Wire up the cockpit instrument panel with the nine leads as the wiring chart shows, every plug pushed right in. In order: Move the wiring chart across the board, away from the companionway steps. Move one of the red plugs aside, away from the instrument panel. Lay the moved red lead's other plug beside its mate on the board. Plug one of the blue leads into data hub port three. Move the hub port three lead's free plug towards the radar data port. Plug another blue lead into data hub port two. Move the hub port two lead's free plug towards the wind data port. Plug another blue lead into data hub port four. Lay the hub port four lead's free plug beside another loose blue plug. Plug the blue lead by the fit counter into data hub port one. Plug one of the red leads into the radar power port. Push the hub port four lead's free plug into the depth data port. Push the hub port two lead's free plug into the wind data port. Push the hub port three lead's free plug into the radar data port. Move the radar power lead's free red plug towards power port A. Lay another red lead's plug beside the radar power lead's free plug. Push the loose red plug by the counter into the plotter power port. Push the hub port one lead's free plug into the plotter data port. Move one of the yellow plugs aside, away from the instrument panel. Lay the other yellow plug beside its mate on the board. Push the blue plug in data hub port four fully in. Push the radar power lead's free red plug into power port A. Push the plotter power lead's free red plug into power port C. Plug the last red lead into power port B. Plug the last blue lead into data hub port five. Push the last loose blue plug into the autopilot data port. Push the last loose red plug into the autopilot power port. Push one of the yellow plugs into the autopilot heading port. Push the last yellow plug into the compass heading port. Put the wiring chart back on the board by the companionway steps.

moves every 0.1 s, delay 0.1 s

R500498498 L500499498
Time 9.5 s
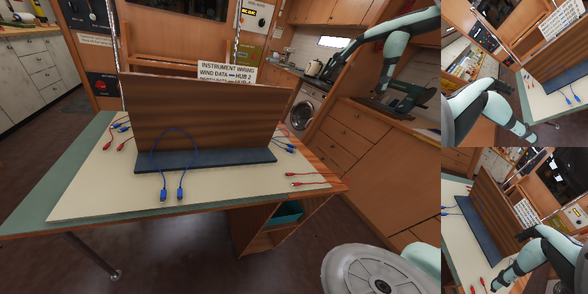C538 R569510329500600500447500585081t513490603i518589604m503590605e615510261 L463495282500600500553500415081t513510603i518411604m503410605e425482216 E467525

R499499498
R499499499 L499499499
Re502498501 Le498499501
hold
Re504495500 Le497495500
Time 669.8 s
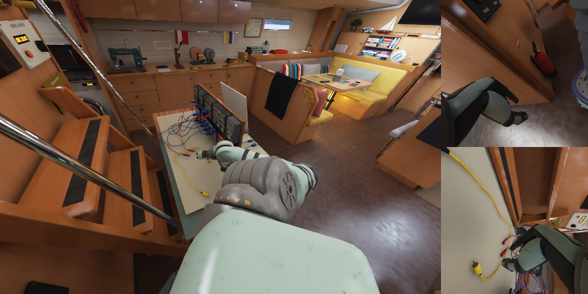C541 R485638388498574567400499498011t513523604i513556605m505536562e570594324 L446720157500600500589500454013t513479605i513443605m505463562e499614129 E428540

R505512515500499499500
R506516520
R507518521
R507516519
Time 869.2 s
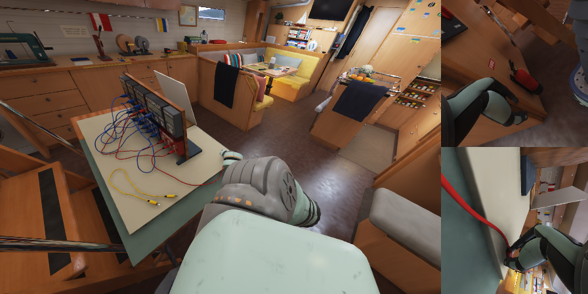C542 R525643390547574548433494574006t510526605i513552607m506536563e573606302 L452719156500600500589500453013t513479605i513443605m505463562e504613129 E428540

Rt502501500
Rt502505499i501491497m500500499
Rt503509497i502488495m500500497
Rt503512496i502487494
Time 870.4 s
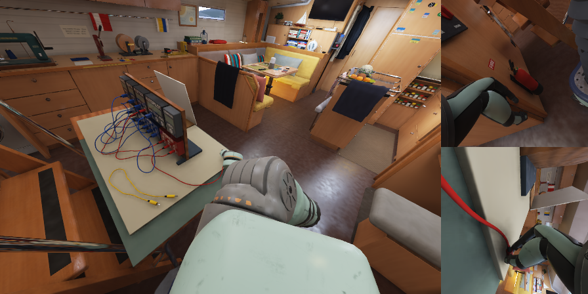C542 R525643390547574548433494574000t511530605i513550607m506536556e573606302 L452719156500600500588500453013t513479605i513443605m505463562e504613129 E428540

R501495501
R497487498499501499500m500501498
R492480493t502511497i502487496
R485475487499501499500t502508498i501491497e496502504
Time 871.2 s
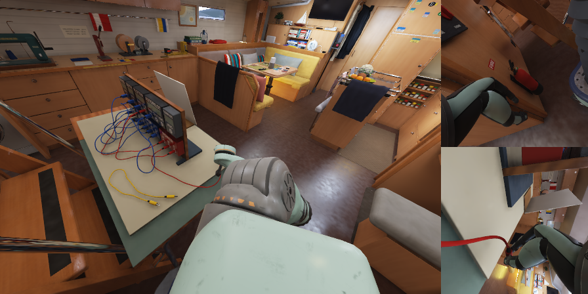C542 R517630382551574544436498577003t511528605i513548607m506537554e568609304 L451719155500600500588500453013t513479605i513443605m505463562e504613128 E428540

R468482477499508499500t502515495i502486495m500501499
R466486476500509499500i503485494
R465488476500510499500t503516495i503484494
R464489476499510500500
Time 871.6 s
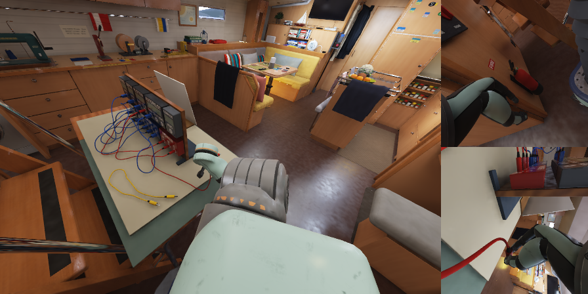C542 R503622371556574536446500584002t511528605i514548606m506538553e549621304 L451719155500600500588500453013t513479605i513443605m505463562e504613128 E428540

R464489476499510500500
R465489476500510499500
R465489476500510499500
R465490478500509500500e449501490
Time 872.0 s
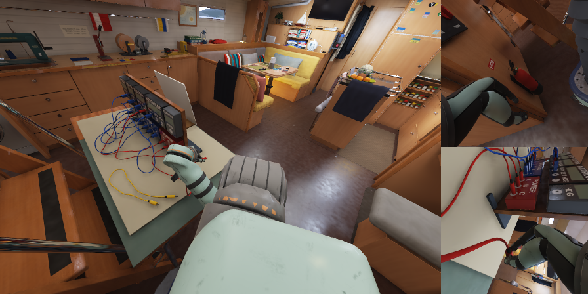C542 R488617360561574527459500591002t511528605i515548607m506538553e522629299 L452719155500600500589500453013t513479605i513443605m505463562e504613128 E428540

R465489480500508500500t503513496i501486495e453497491
R464487483t503515495i501485494e456494492
R463486488t503514496i501486495
R462486493500498500500t503510497i502490497
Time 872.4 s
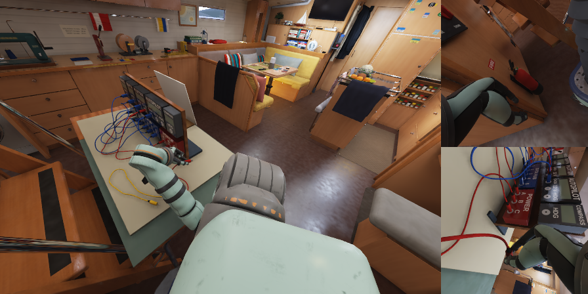C542 R474613352563574522468500595002t511528605i513548606m506538553e501628295 L452719155500600500589500453013t513479605i513443605m505463562e505613128 E428540

R461485496500496500500t503509498i502491498m500499501
R461484497500495500500t503510497i502490497
R462485499500494501500t502509497i501490497m500499502
R464486504500493501500t502510497i501489496
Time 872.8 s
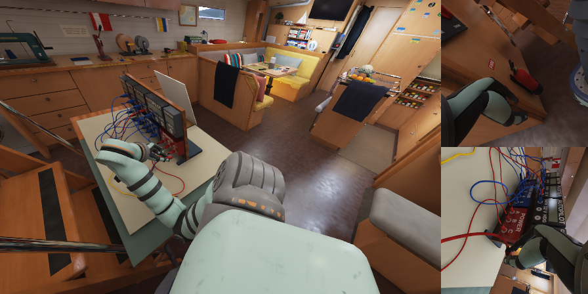C542 R454606350563574525463500593002t512528605i514549607m506537554e485623295 L452719155500600500588500453013t513479605i513443605m505463562e505613128 E428540

R466487510500492500500t502512496i502488496m499500500e481487517
R469488517500490500500t502513496i502487496m500501499e486487524
R471490524500488501500t502515495i502486495m500501498e491487527
R472491528500487501500t502515495i502484494e494487530
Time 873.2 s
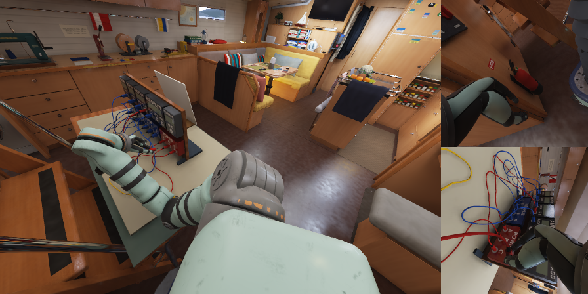C542 R439601356559574533451501587002t512528605i514549607m505538554e476617302 L452719156500600500589500453013t513479605i513443605m505463562e505613128 E428540

R473492530500487501500t502516495e496486532
R476493531500489502500t502515495e499486532
R480495531500491502500i502484494
R485497532500492501500
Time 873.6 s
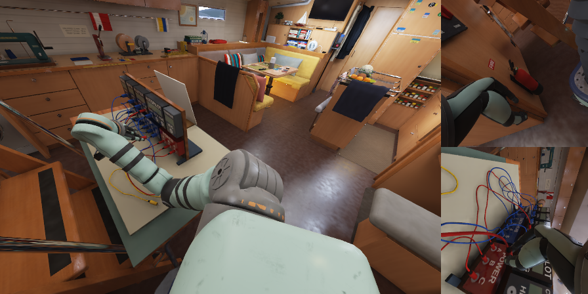C542 R427598369553574542437500578002t512528605i514548607m506538553e473610315 L452719155500600500588500453013t513479605i513443605m505463562e505613128 E428540

R488498534500493501500
R490498534500495501500
R492499533500495501500
R496499530
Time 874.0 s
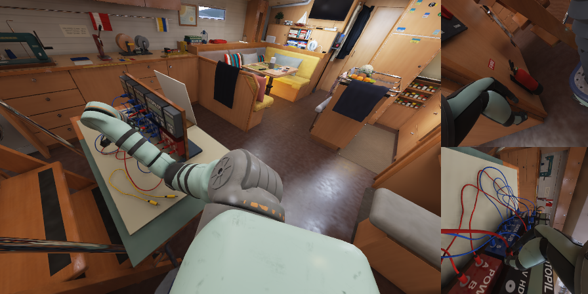C542 R420598383550574546431501573002t512528605i513548606m506538553e474603326 L452719155500600500588500453013t513479605i513443605m505463562e505613128 E428540

R501499525500497501500
R506499519
R508499514t502514496i502486495
R507499509t502510497i502490497e509499509
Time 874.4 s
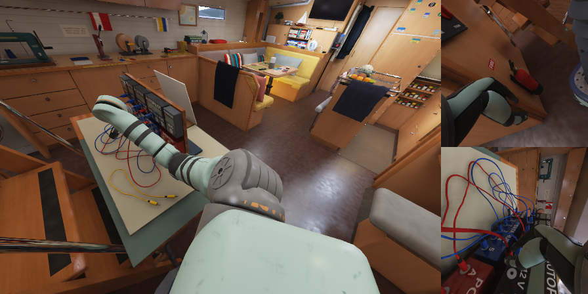C542 R421598393548574547429501570002t512528605i513548606m506538553e476599333 L452719155500600500588500453013t513478605i513443605m505463562e505613128 E428540

R506499505t502509498i502491498m500500501e508500507
R504498502m500499501e504501502
Ri501490497m500499502
hold
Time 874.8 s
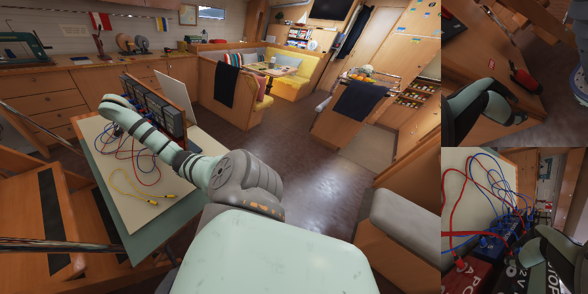C542 R422598395547574548429501570002t512528605i514548607m506537554e479598335 L452719155500600500588500453013t513479605i513443605m505463562e505612128 E428540

hold
hold
hold
hold
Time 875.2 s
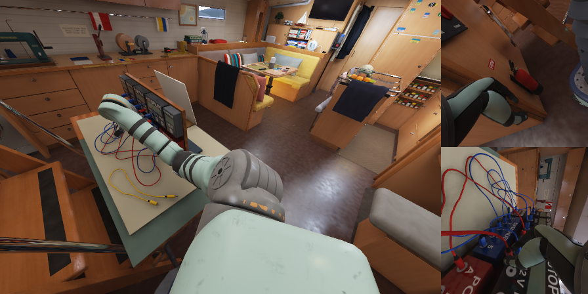C542 R422598395547574548429500570002t512528605i513548607m506537555e479598335 L452719155500600500588500453013t513479605i513443605m505463562e505612128 E428540

R502498500
hold
R502498499
R502498499
Rt501510497
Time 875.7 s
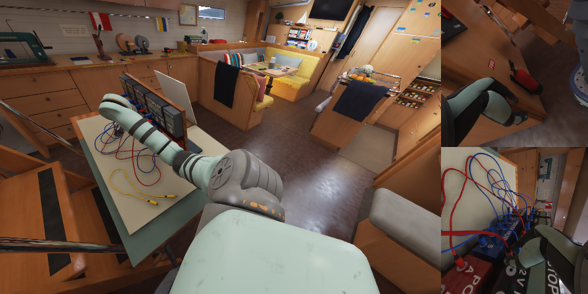C542 R423598395547574548429500570002t512528605i513548607m506537555e479598335 L452719155500600500588500453013t513479605i513443605m505463562e505612128 E428540

hold
hold
hold
hold
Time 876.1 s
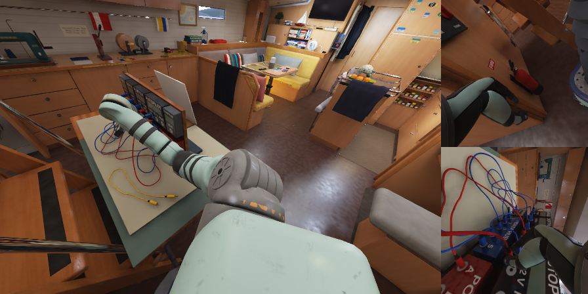C542 R423598395547574548429501570002t511528605i513548607m506537555e479598335 L452719155500600500588500453013t513479605i513443605m505463562e505612128 E428540

R503498502500500501500t501511497i502489497
R505498504t501512496
R507498506499499501500i502488496m500500499
R508498507
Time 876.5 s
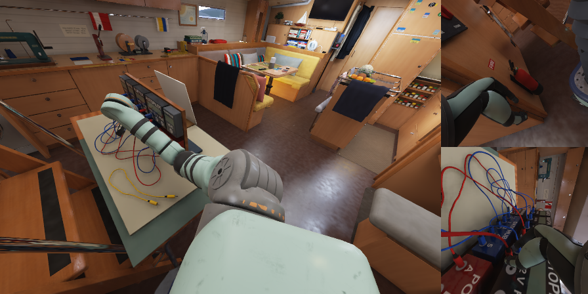C542 R424598397546575547428500570002t511528605i514548607m506537555e480598336 L452719155500600500588500453013t513479605i513443605m505463562e505612128 E428540

R507498506499500501500m500501498
R506498504
R505498503
R504498503
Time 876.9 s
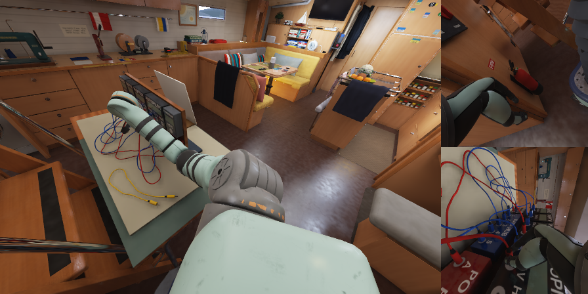C542 R426598399545576547428500570002t510528605i513548607m506538553e482599337 L452719155500600500588500453013t513479605i513443605m505463562e505612128 E428540

Rt502513496i502488496
Rt501515495i502486495
Rt501517494i503484494
Rt501518493i503482493
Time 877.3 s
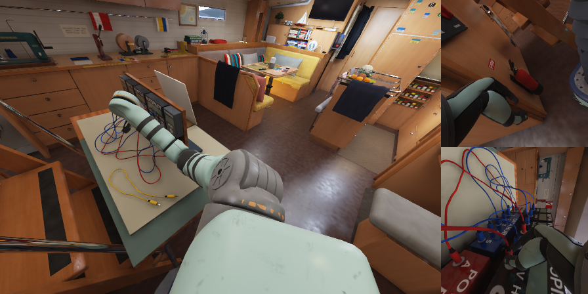C542 R427598400545576547428500570002t512529605i513548606m506538553e482598338 L452719155500600500588500453013t513479605i513443605m505463562e505612128 E428540

Rt502520493i503481493
Rt503520492i502480491
hold
Rt503519493
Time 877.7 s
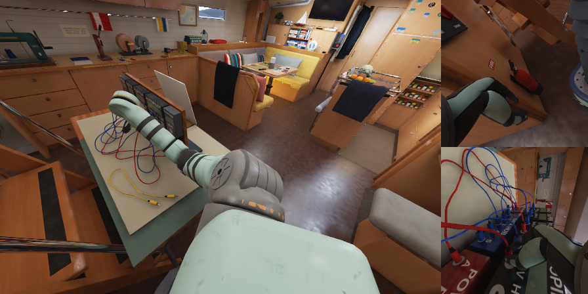C542 R427598400545576547428500570000t511531604i515547607m506538553e482598338 L452719155500600500588500453013t513479605i513443605m505463562e505612128 E428540

hold
hold
hold
hold
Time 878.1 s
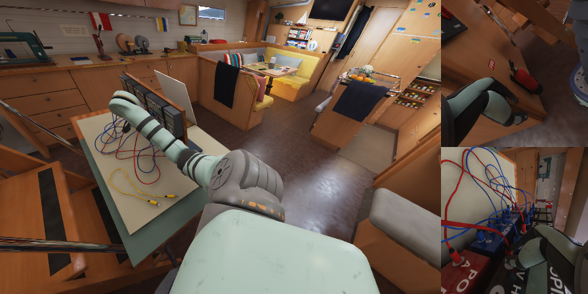C542 R427598400545576547428500570001t511529605i513547606m506538553e482598338 L452719155500600500588500453013t513479605i513443605m505463562e505612128 E428540

hold
hold
hold
hold
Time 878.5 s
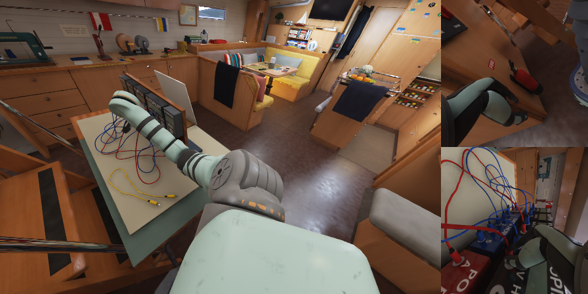C542 R427598400545576547428500570002t511529605i513548606m506538553e482598338 L452719155500600500588500453013t513479605i513443605m505463562e505612128 E428540

R503500500t504531485i506470485
Rt507539476i509462475
R503499501t507539476i509461474
R504499502t507539476
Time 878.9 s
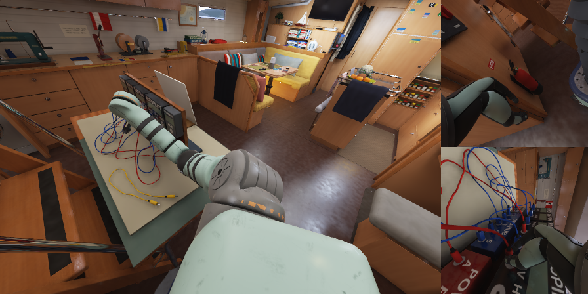C542 R427598400545576547428500570001t511530605i513548606m506538553e483599338 L452719155500600500588500453013t513479605i513443605m505463562e505612128 E428540

R505499503t507538477
R506499504
R506499505
hold
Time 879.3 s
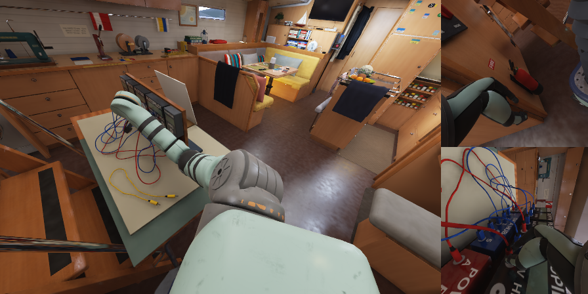C542 R428598400545576547428500570000t511530604i514548607m506538553e484599338 L452719156500600500588500453013t513479605i513443605m505463562e505612128 E428540

hold
hold
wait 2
R506500505
R508500506
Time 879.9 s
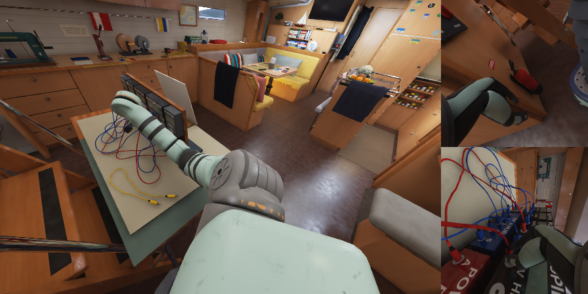C542 R428598401545576547428500569000t512530604i514548607m506538553e484599339 L452719156500600500588500453013t513479605i513443605m505463562e506612128 E428540

R509501507
R509501508
hold
hold
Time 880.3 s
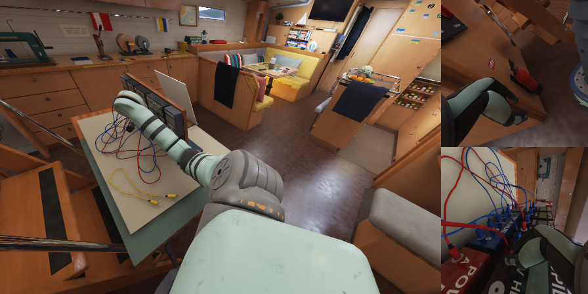C542 R430598402545576547428500569000t512530604i514548607m506538553e485599339 L453719156500600500588500453013t513479605i513443605m505463562e506612129 E428540

hold
hold
R504501503
R502500501
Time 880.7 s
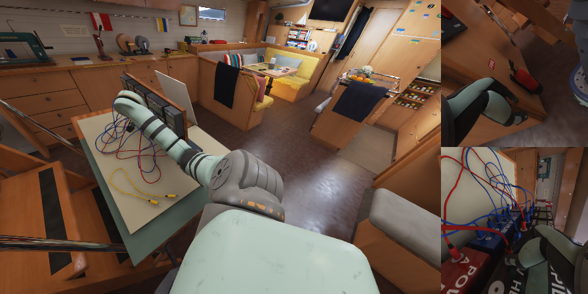C541 R430598402545576547428500569000t512530604i514548607m506538553e485599339 L453719156500600500589500453013t513479605i513443605m505463562e506612129 E428540

hold
hold
hold
R502499501t503521491i504477490
R501498500t501500500i500499500
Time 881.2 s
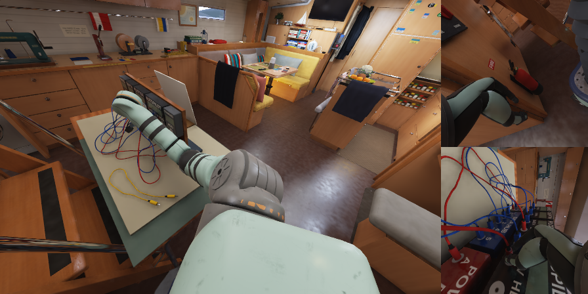C542 R429598401545576547428500569000t511530604i514548607m506538553e484599339 L452719156500600500589500453013t513479605i513443605m505463562e505612128 E428540

R500495498t500499500i500501500
R498490496t500501500
R492485491t500500499
R487483485t500499500i500502500
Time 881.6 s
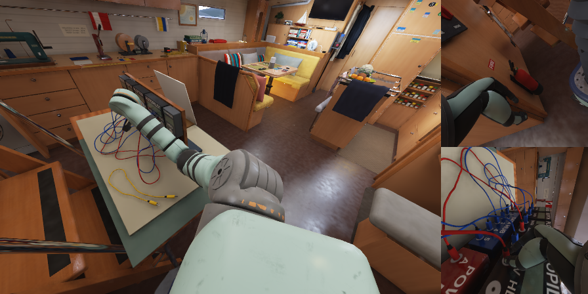C542 R427595399545576547428500570001t511529605i514548607m506538553e482598337 L452719155500600500588500453013t513479605i513443605m505463562e505612128 E428540

R480484478t501493500i499511500m500499503
R474486472501500499500t501491500i499512499m500500505
R472488469t501494500m500500505
R472489470501500499500i499504499e477491485
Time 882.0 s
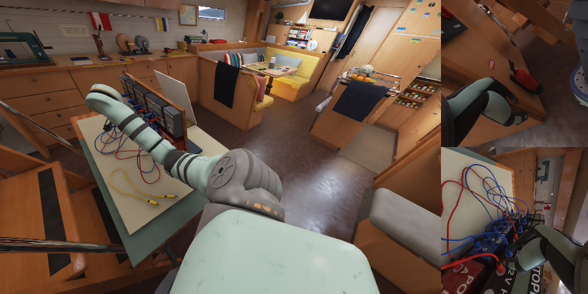C542 R418589390546575547428500570011t512523604i513555606m506537556e473596333 L452719155500600500588500453013t513479605i513443605m505463562e505612128 E428540

R478491476m500500502e482491488
R486493484m500500502e488494491
R494496491
Rm500500502
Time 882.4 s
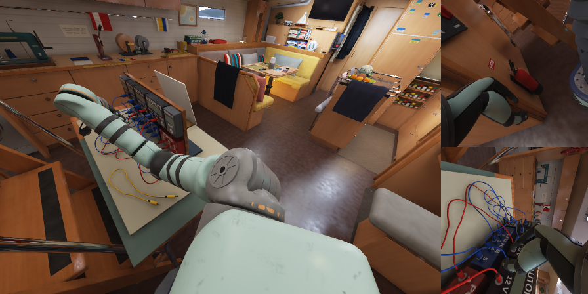C542 R409586381547574548428500570014t512521604i512558606m506538559e465592328 L452719155500600500588500453013t513479605i513443605m505463562e505612128 E428540

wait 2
Rm500500501
R500498500
Re506495511
Rm500499501e512490522
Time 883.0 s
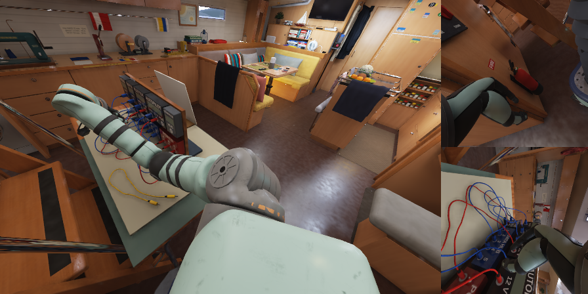C542 R409586380547575548428500570014t512521604i512557606m506537561e464592327 L452719155500600500588500453013t513478605i513443605m505463562e505612128 E428540

Re514487525
Re514484525
Re513480525
Re513477524
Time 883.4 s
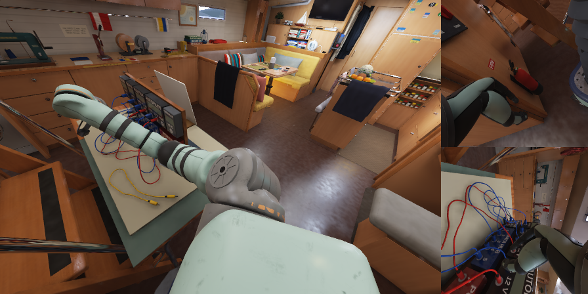C542 R408587380547574548428500570013t512521604i512557606m506537562e469587337 L452719155500600500588500453013t513479605i513443605m505463562e505612128 E428540

R501498499500500501500e512474522
Re510472520
R501498500e510468519
Re508465516
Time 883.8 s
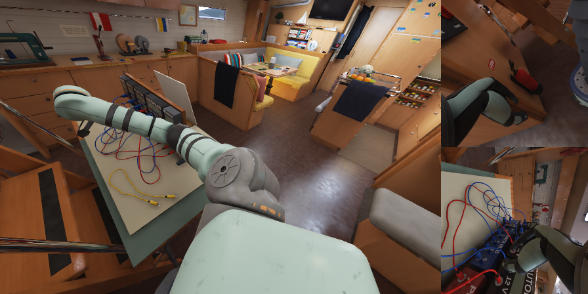C542 R408587380547574549428499570013t512521604i512557606m506536562e475576347 L452719155500600500588500453013t513479605i513443605m505463562e505613128 E428540

Re507463513
Re505463510
R501498499e502466506
R501497499499500500500e501465503
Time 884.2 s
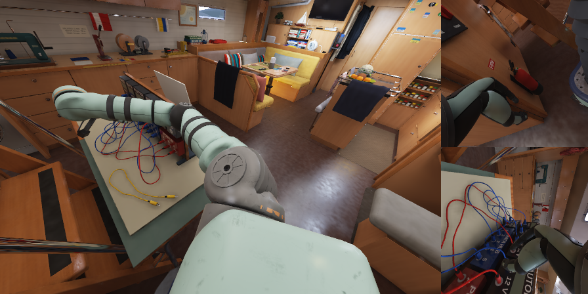C542 R408587380547574549428499570013t512521604i512557606m506536562e478560353 L452719155500600500588500453013t513479605i513443605m505463562e505613128 E428540

Re501466501
Re498466498
Re498468496
Re496470494
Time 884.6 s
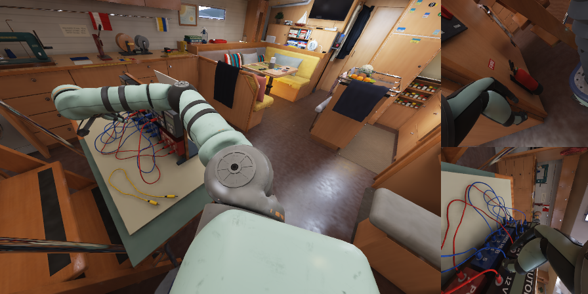C542 R409586380547574548428500570013t512521604i512557606m506536562e478545353 L452719155500600500588500453013t513479605i513443605m505463562e505612128 E428540

R501499499e495471492 Le499500500
R502499498i500498500e495474491
R505500493500503500500t501505499i501494499e495484493
R510502487500507501500t500502500i500498500
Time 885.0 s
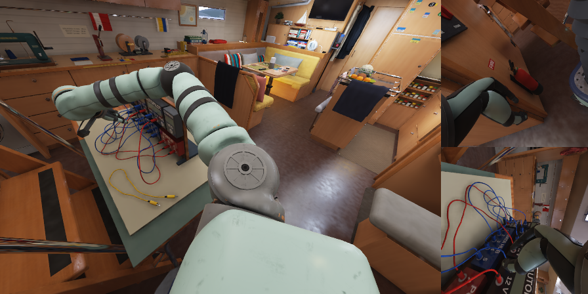C542 R409587380547574548429500570013t512521604i512557606m506536562e476533350 L452720155500600500588500453013t513479605i513443605m505463562e505613128 E428540

R516506478499512501500
R522508469499516500500i500502500
R524509464499518500500
R525510462500520500500
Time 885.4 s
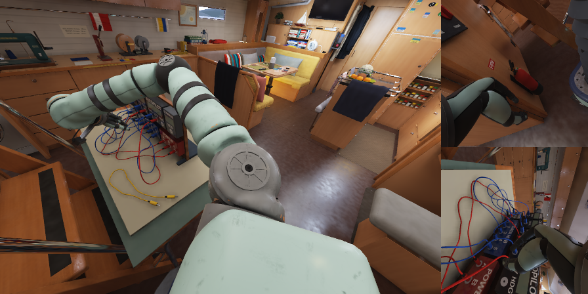C542 R415590371553575539441499581010t513523604i513555605m506536562e475530348 L452720155500600500588500453013t513479605i513443605m505463562e504613128 E428540

R526510462500520500500
R526512462499520500500
R525517464499520499500
R523523466499520499500
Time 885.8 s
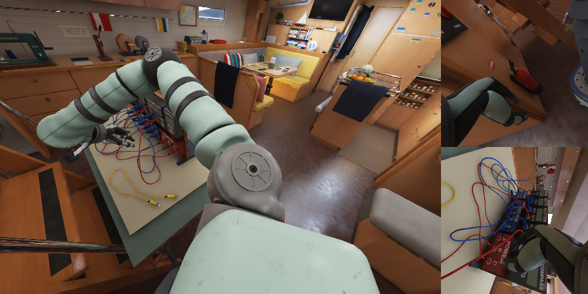C542 R427596354561576522467499594010t513523604i513556605m506536562e470526343 L452720155500600500588500453013t513479605i513443605m505463562e505613128 E428540

R520530467499520500500
R519534468499520500500
R519536469499520500500
R519537470500520500500
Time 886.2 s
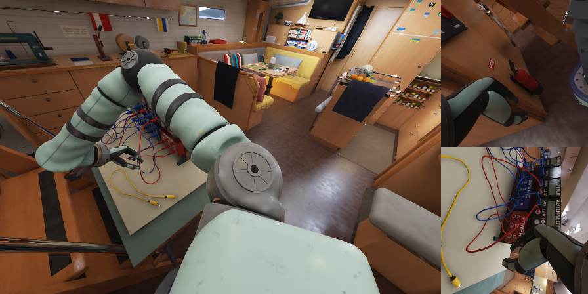C542 R436609339565576503496500600010t513523604i513556605m506536562e461527337 L452720155500600500588500453013t513479605i513443605m505463562e504613128 E428540

R517537472500518500500
R515536475499515500500
R511533483499511500500
R508528490499507500500
